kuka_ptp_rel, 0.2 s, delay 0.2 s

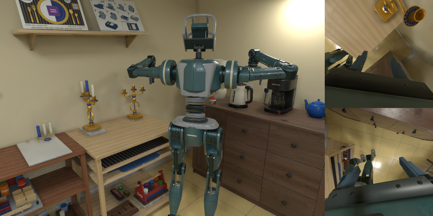R joints 114 84 -88 129 -71 108 -132, 300 -335 409, 0 0 -100, 0 -100 0, 110. L joints 70 80 -55 91 -93 106 105, 409 503 356, 0 0 -100, 99 10 0, 63. Torso joints 481. Base. Camera -1404 -302 696, 89 35 -28, 36 -93 -2

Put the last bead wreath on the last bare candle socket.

R: PTP_REL {A1 0.06, A2 0.03, A3 0.05, A4 0.11, A5 0.07, A6 0.04, A7 0.10}
L: PTP_REL {A1 -0.03, A2 0.12, A3 0.01, A4 0.07, A5 0.07, A6 -0.06, A7 -0.03}
SET_base({forward -22.9, left 8.3, turn_left -0.55})
